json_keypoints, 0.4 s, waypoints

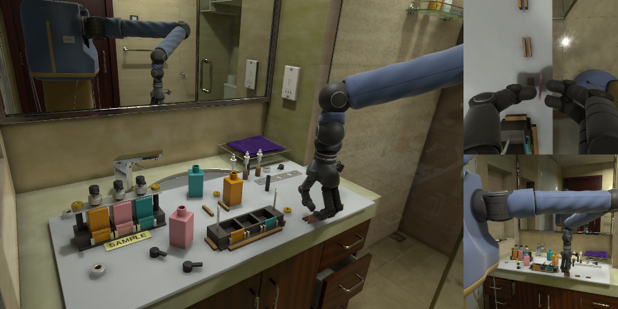R 584 -520 852, 0 -1 -100, -97 25 0, 14, tips 0 -18 159, 15 18 160, -15 18 160. Base. Camera 192 242 1348, 67 -65 -37, -68 -73 6
{"arm": {"points": [584.3, -519.1, 971.8, 600.0, -524.1, 851.7, 567.5, -515.5, 851.8], "thumb": [0.0, -18.4, 158.6], "index": [15.2, 17.7, 160.1], "middle": [-15.2, 17.8, 159.8]}, "base": [0.0, 0.0, 0.000]}

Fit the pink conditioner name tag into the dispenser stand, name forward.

{"arm": {"points": [583.7, -518.7, 960.0, 593.9, -522.0, 840.0, 573.3, -516.6, 840.0], "thumb": [0.0, -13.0, 158.7], "index": [15.2, 9.6, 160.1], "middle": [-15.2, 9.6, 159.9]}}
